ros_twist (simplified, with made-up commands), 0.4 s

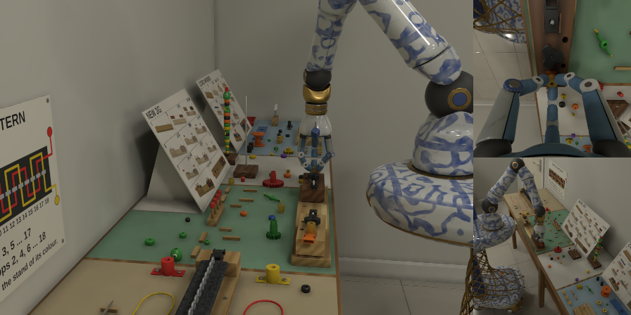R 353 -210 89, 0 0 -100, 87 -50 0, 12, tips 0 -14 146, 13 6 145, -11 7 146. Base. Camera 349 1173 503, 15 -95 -27, -99 -16 -1

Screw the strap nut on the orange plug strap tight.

twist: {linear: {x: -0.001, y: -0.001, z: -0.001}, angular: {x: 0.00, y: 0.00, z: -2.10}}
gripper: {position: 0.000}
thumb: {thumb_x: 0.000, thumb_y: 0.000, thumb_z: 0.000}
index: {index_x: 0.000, index_y: 0.000, index_z: 0.000}
middle: {middle_x: 0.000, middle_y: 0.000, middle_z: 0.000}
cmd_vel: {linear: {x: 0.000, y: 0.000}, angular: {z: 0.000}}
